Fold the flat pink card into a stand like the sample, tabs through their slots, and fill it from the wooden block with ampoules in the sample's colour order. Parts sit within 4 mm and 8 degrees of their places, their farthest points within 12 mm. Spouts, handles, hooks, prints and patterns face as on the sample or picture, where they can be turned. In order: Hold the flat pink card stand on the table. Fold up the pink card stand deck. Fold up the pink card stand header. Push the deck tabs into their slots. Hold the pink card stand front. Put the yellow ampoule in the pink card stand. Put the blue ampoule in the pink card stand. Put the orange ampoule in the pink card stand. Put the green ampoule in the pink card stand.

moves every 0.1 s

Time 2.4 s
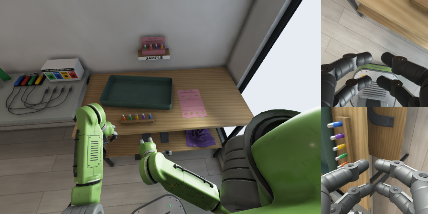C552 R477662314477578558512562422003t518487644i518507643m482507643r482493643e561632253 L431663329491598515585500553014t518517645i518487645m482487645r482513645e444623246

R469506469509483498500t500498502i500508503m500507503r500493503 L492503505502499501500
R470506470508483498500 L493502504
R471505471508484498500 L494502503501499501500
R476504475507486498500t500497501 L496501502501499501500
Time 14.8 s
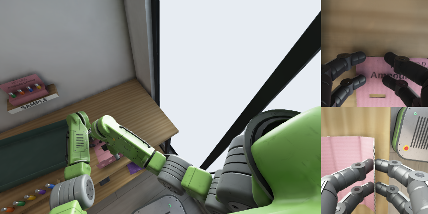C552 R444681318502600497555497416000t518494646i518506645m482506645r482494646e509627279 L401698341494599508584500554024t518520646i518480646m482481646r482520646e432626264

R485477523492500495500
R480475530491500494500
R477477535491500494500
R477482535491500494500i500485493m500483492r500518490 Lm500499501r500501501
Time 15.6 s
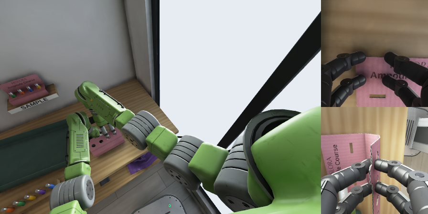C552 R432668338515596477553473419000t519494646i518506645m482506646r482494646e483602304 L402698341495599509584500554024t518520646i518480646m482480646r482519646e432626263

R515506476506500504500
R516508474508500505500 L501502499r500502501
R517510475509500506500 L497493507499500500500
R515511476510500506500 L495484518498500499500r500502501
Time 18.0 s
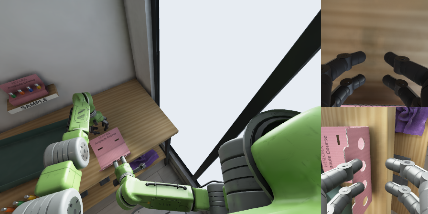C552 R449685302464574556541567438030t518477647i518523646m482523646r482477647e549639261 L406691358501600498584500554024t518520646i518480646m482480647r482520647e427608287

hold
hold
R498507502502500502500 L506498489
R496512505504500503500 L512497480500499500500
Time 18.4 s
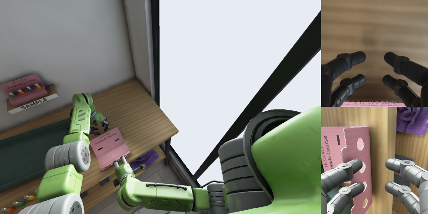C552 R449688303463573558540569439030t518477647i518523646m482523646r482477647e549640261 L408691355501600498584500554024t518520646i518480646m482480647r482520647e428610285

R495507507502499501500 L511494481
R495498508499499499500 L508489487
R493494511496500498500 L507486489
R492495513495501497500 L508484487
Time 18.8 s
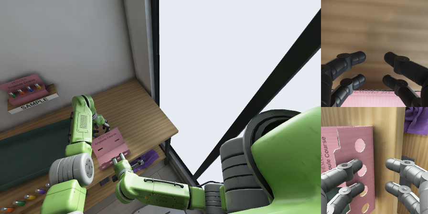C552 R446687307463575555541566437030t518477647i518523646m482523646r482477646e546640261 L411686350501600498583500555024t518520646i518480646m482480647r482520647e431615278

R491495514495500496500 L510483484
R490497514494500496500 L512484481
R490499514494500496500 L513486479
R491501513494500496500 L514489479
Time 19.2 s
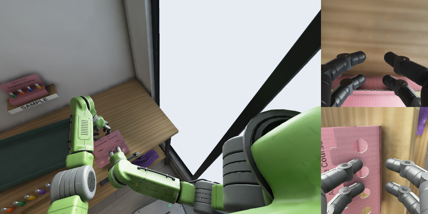C552 R442687313468581549545558432030t518477646i518523646m482523646r482477646e537640262 L416679342501600499583500555024t518520646i518480646m482480647r482520647e435618269

R492503512494500496500 L513493482r500500499
R493505511494500496500 L510498486
R494506510494500496500t500499500 L506511491
R495506508495500496500 L503523495
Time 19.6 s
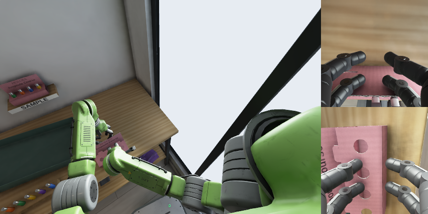C552 R439689318473587541548549427030t519477647i518523646m482523646r482477646e529639265 L419682337501600498583500555024t518520646i518480646m482480647r482520646e437620263

R497506506496500497500r500499500 L502528497
R498505503497500498500 L501524499
R500502501 L501514499
hold
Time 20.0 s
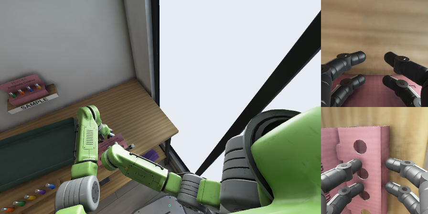C552 R438691319475589538549545425030t519476646i518523646m482523646r482477646e525639267 L420690336501600497583500555024t518520646i518480646m482480647r482520646e437623263

R501500499r500500501 Lr500501500
Rt500501500 Lr500501500
Lr500500501
R500501500 Lr500500501
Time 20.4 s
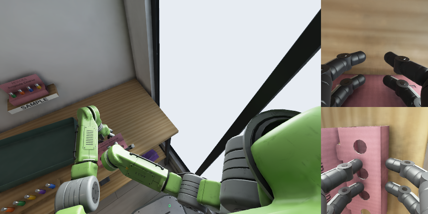C552 R438691319475589538549545426030t519477646i518523646m482523646r482477647e525639267 L420690336501600498583500555024t518520646i518480646m482480647r482521647e437623263

R500502500
R500503499
R501504499 L501500497m500501499
R500503500 L502500495r500499500
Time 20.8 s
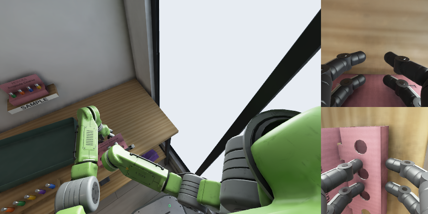C552 R438692319475589538549546426030t519477646i518523646m482523646r482477647e525639267 L420690336501600497583500555024t518520646i518480646m482480647r482521647e437623263

L504500493501499500500
L504500493
R500500500 L504500493500499500500
R499500502 L503500496
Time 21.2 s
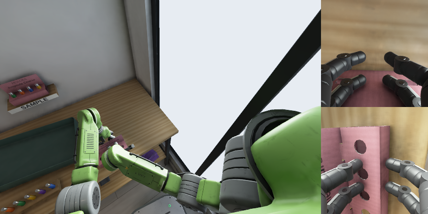C552 R438692320475589538549545426030t519477646i518523646m482523646r482477647e525639267 L421690333501600498583500556024t518520646i518480646m482481646r482520647e438625260

R498500503 Lm500499500
L501500499m500499500
R500500501 Lm500499501r500500499
Lm500500501
Rm500500501
Lr500501500
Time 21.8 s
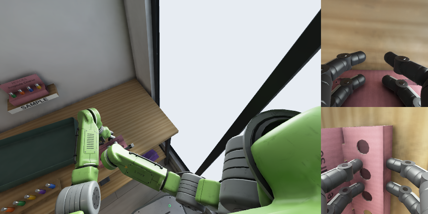C552 R437692320475589538549545426030t519477646i518523647m482524647r482477647e524639268 L421690333502600498583500556024t518520646i518480646m482480647r482519646e438625260

R500500501r500499500 L501500498
R499500502m500499500
hold
Rm500498500
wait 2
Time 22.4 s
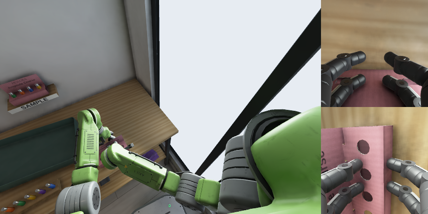C552 R437692321475589538549545425031t519477646i518524647m482524647r482477647e524639268 L421690333502600498583500556024t518520646i518480646m482480647r482520646e438625259

R505492495m500497499 L498490504t500499500i500501500m500503499r500499500
R512484488 L494479509t500495499i500508498m500510497r500493498
R524480481m500499499e525495489 L495464508t500490497i500515495m500517494r500485495e497494508
R535479477500499500500m500501500 L497454500t500487495i500519492m500520492r500481492
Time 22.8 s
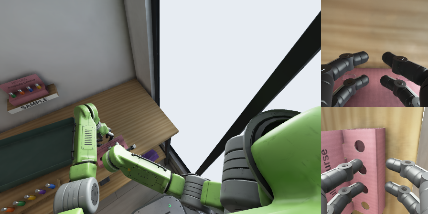C552 R441688317475589538549545426030t519477646i518523647m482522646r482477647e530638265 L420685335502600498583500556017t518517646i518484646m482485645r482516645e438623261

R542479474 L493455490501498501500t500502501i500495502m500494502r500504502
R544480473500499500500 L484464479501496502500t500507503
R542481474e524497492 L474478468501495502500e496485476
R539482477500499499500e517502495 L466492461501493502500e497490469
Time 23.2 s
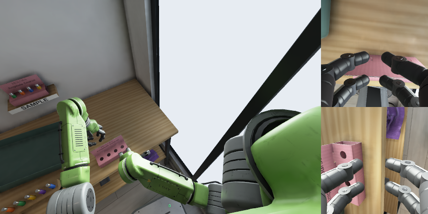C552 R460679306475589537550545426030t519477646i518523647m482523646r482477647e547637259 L413668328500600500580500560017t518517646i518484646m482484646r482516646e436619255

R531485481500499500500 L462502458501492502500
R523490486 L461506457502492503500
R512494493 L462506457502493503500
L463507456502493503500
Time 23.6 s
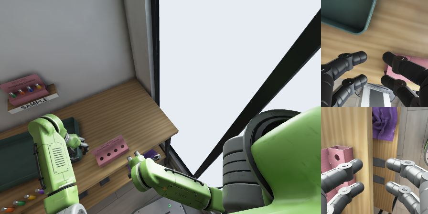C552 R470673300474589537551545427030t519477646i518523647m482523646r482477647e558636257 L397669310496600504573500569020t518518647i518482647m482482646r482517646e436620242

L462507456502492503500
L462507457501492503500
L463507457501492503500
L463507457502492503500
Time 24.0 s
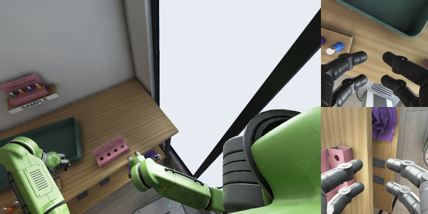C552 R470673300474589537551545427030t519477646i518523647m482523646r482477647e558636257 L380672292493600506564500577020t518518647i518482647m482482646r482518646e437622233

L463506457502492504500
L463506457502493504500
L464507458502493503500
L466507461501493503500
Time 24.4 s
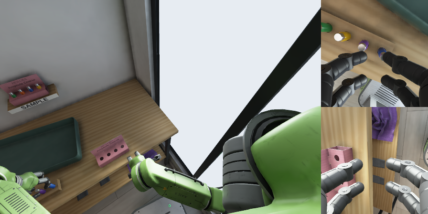C552 R470673300474589537551545427030t519477646i518523647m482523646r482477647e558636257 L366674276488599509556500583020t518518647i518482647m482482646r482518646e437624229

L475508471500494503500
L485509482500496502500
L493506491
hold
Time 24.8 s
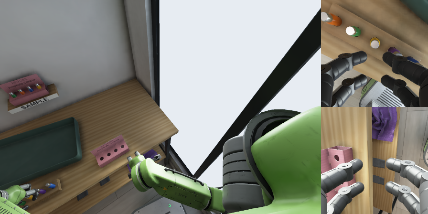C552 R470673300474589537551545427030t519477646i518523647m482523646r482477647e558636257 L356678265485598509550500587020t518518647i518482647m482482646r482518646e435626228

hold
hold
hold
hold
L501500501
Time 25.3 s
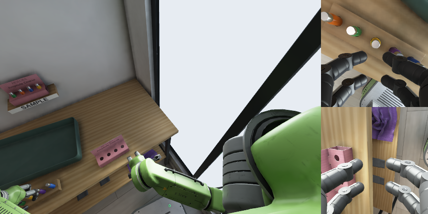C552 R470673300474589537551545427030t519477646i518523647m482523646r482477647e558636257 L356678265485598509550500587020t518518647i518482647m482482646r482518646e435626228

hold
hold
hold
L494499503
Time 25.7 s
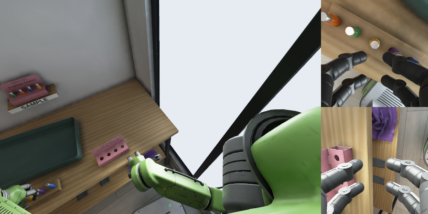C552 R470673300474589537551545427030t519477646i518523647m482523646r482477647e558636257 L356678265485598508550500587020t518518647i518482647m482482646r482518646e435626228

L489499506501501500500
L491498504
L497499501
hold
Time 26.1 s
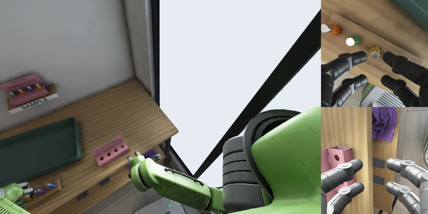C552 R470673300474589537551545427030t519477646i518523647m482523646r482477647e558636257 L353678267485598509551499586020t518518647i518482647m482482646r482518646e432625230

hold
hold
hold
L500506499
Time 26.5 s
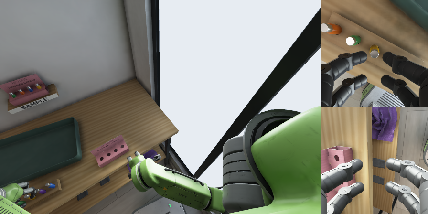C552 R470673300474589537551545427030t519477646i518523647m482523646r482477647e558636257 L353678267485598509551500586020t518518647i518482647m482482646r482518646e432625230

L500512499500499500500
L501515500499499500500
L501513500t500497500i500503500m500502500r500498500
L501509499t500495500i500505500m500505500r500495500
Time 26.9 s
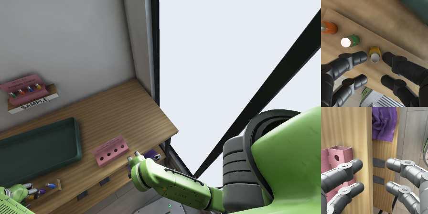C552 R470673300474589537551545427030t519477646i518523647m482523646r482477647e558636257 L353684267485599508550500587018t518517647i518483647m482483646r482517646e432627230

L501503499t500495500
Lt500495500i500505500m500505500r500495500
Lt500496500i500505500m500505500r500495500
Lt500495497i500508496m500507497r500493497
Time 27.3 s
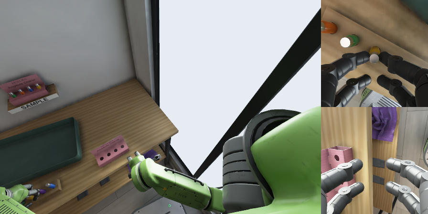C552 R470673300474589537551545427030t519477646i518523647m482523646r482477647e558636257 L353685267485598508550500587010t518513647i518486647m482489647r482511646e432627230

Lt500489495i500517492m500514493r500486493
L501498500t500484492i500523488m500519490r500481490
L501487500r500485492
L501474500i500522489r500485492
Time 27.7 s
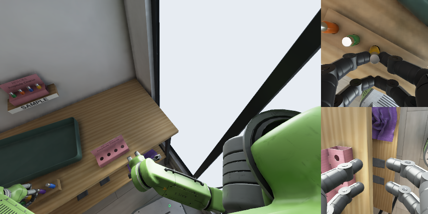C552 R470673300474589537551545427030t519477646i518523647m482523646r482477647e558636257 L353681267485599508550500587008t518511646i518488646m482495643r482505643e433627230

L506462503t500484493
L513456508
L526464516
L538478524
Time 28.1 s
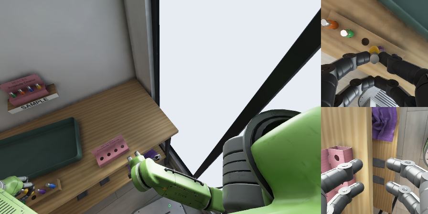C552 R470673300474589537551545427030t519477646i518523647m482523646r482477647e558636257 L359667271484598509550500587008t518511646i518488646m482495643r482505643e435622230

L545491528
L548497530
L549500530
L548501531
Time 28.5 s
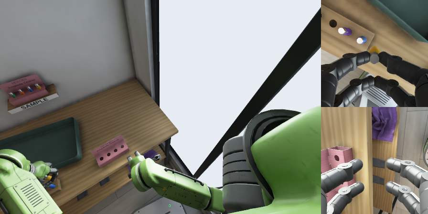C552 R470673300474589537551545427030t519477646i518523647m482523646r482477647e558636257 L378664283484598508550501587008t518511646i518488646m482495643r482505643e442623227

L548501531e507506498
L500500499500500500500
L480499486
hold
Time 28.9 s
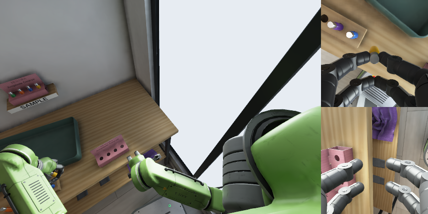C552 R470672300474589537551545427030t519477646i518523647m482523646r482477647e557636257 L383664287484598508550501587008t518511646i518488646m482495643r482505643e443623227

hold
hold
hold
hold
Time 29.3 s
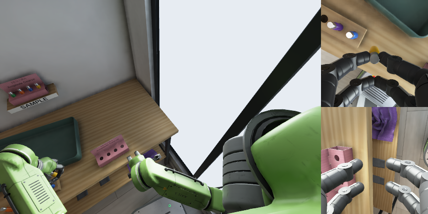C552 R470672300474589537551545427030t519477646i518523647m482523646r482477647e558636257 L383664287484598508550501587008t518511646i518488646m482495643r482505643e443623227

hold
hold
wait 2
B499500500
B490500500
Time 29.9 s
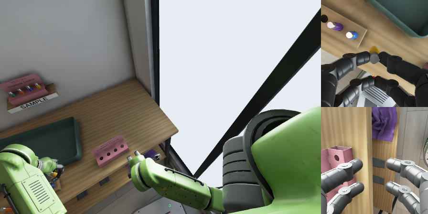C552 R470672300474589537551545426030t519477646i518523647m482523646r482477647e558636257 L383664287484598508550501587008t518511646i518488646m482495643r482505643e443623227

B478500500
B472500500
B478500500
hold
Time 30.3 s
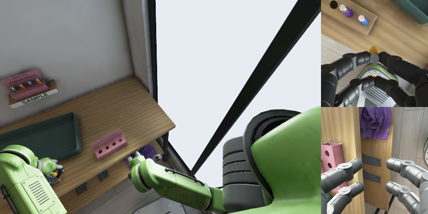C552 R470672301474589538551546427030t519477646i518523647m482523646r482477647e557636260 L383663287484598509550500587008t518511646i518488646m482495643r482505643e442623230

hold
hold
hold
hold
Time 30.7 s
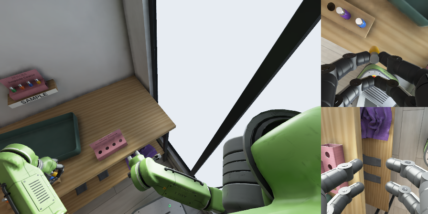C552 R470673299475590537551545426030t519477646i518523647m482523646r482477647e558636255 L384664286484599507550501587008t518511646i518488646m482495643r482505643e444623225

hold
hold
hold
hold
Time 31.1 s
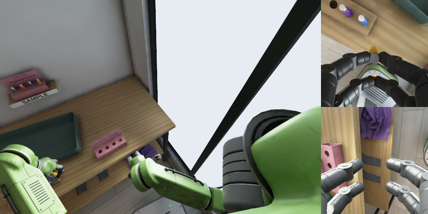C552 R470672300474589537551545427030t519477646i518523647m482523646r482477647e557636258 L383663287484598508550501587008t518511646i518488646m482495643r482505643e443623228

hold
L505500506
L514500511
L525501519
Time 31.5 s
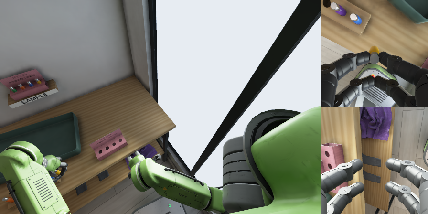C552 R470672300474589537551545426030t519477646i518523647m482523646r482477647e558636256 L387664290484598508550501587008t518511646i518488646m482495643r482505643e444623227

L534503526
L540504532
L541505535
L542505536
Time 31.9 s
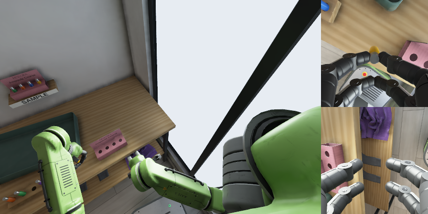C552 R470672300474589537551545427030t519477646i518523647m482523646r482477647e557636257 L404666304484598508550502587008t518511646i518488646m482495643r482505643e443624230

L541505535501500499500
L542505535
L542505535
L542505535
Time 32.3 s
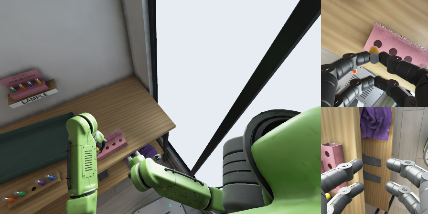C552 R470672300474589537551545427030t519477646i518523647m482523646r482477647e558636257 L422669320484598508550501587008t518511646i518488646m482495643r482505643e443625239

L542505535
L541505534501501499500
L538504532
L530503525
